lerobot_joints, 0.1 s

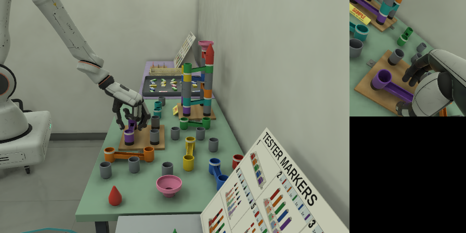R joints -24 9 142 -102 26 120, 493 118 61, 0 -2 -100, 97 -23 1, 52, tips 21 30 177, 34 103 178, 9 103 178, -14 57 92, -30 55 84. Torso joints 528. Base. Camera 359 -988 556, 26 89 -38, 96 -28 0
{"j1.pos": -24.1, "j2.pos": 8.8, "j3.pos": 142.4, "j4.pos": -101.7, "j5.pos": 26.0, "j6.pos": 119.8, "grip.pos": 38, "thumb_x.pos": 21.0, "thumb_y.pos": 30.1, "thumb_z.pos": 176.5, "index_x.pos": 33.9, "index_y.pos": 102.8, "index_z.pos": 177.7, "middle_x.pos": 8.8, "middle_y.pos": 103.1, "middle_z.pos": 178.0, "ring_x.pos": -14.0, "ring_y.pos": 57.0, "ring_z.pos": 92.5, "little_x.pos": -30.0, "little_y.pos": 55.3, "little_z.pos": 84.0, "t1.pos": 528.3, "forward.pos": 0.0, "left.pos": 0.0, "turn_left.pos": 0.0}

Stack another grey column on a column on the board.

{"j1.pos": -26.7, "j2.pos": 6.4, "j3.pos": 138.7, "j4.pos": -85.4, "j5.pos": 28.7, "j6.pos": 103.9, "grip.pos": 46, "thumb_x.pos": 21.8, "thumb_y.pos": 24.0, "thumb_z.pos": 176.4, "index_x.pos": 34.0, "index_y.pos": 108.2, "index_z.pos": 177.7, "middle_x.pos": 8.8, "middle_y.pos": 109.0, "middle_z.pos": 177.9, "ring_x.pos": -14.1, "ring_y.pos": 57.0, "ring_z.pos": 93.8, "little_x.pos": -30.0, "little_y.pos": 55.3, "little_z.pos": 85.0, "t1.pos": 528.3, "forward.pos": -0.1, "left.pos": 0.3, "turn_left.pos": 0.0}
